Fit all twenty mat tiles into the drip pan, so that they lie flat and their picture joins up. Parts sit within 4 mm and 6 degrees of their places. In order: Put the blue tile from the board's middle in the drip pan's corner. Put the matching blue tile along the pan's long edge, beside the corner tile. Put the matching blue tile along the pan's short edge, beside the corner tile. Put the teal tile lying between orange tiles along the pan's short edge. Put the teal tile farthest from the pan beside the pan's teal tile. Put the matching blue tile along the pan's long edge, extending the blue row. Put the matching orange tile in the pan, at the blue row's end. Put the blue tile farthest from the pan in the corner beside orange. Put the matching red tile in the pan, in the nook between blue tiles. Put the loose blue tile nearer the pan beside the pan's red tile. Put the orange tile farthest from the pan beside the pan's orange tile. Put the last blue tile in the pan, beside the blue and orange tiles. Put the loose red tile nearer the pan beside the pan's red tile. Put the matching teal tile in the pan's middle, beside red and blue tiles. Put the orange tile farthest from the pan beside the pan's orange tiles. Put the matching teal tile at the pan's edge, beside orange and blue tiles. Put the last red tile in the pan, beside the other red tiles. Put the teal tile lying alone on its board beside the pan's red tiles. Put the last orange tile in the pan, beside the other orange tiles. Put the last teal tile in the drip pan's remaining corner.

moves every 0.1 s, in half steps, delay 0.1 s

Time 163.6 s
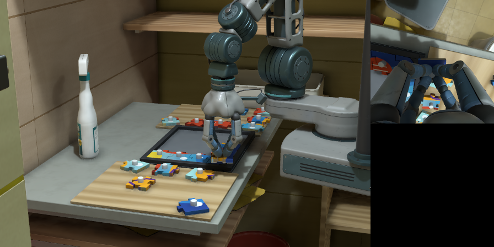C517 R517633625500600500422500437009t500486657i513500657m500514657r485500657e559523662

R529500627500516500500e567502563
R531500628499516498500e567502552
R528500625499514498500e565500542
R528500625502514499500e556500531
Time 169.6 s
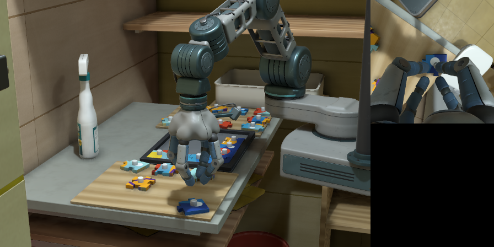C517 R498631571501600501451501413024t500479657i522500657m500522657r479500657e536540626

R498500494499498503500
hold
hold
hold
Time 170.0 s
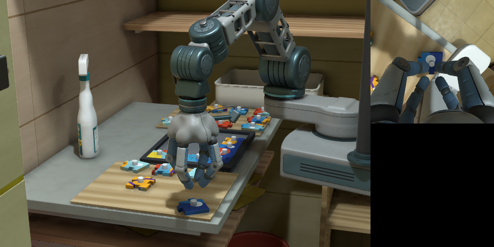C517 R497631569500600500452500412024t500479657i522500657m500522657r479500657e535541624

R499516503
R499534503
R498546501e492522492
R500546500
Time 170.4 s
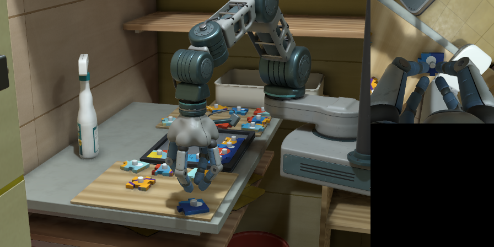C517 R497635569500600500452500412024t500479657i522500657m500522657r479500657e535542624

R501536502
R501524502
R500514500
R500508500
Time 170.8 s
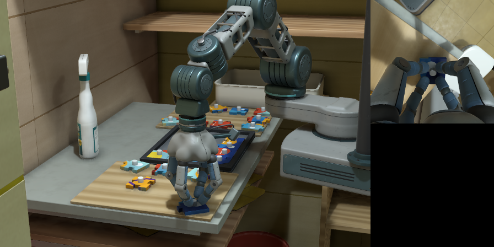C517 R497642569500600500452500412024t500479657i522500657m500522657r479500657e534545622

hold
hold
Rt500501499i497500499m500497499r503500499
Rt500505498i492500497m500493497r507500497
Rt500507497i488500495m500489495r511500495
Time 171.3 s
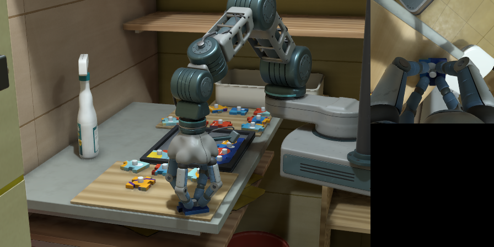C517 R497643569500600500452500412023t500479657i521500657m500521657r479500657e534546622

hold
Rt500504499m500494497r506500497
hold
Rm500495498
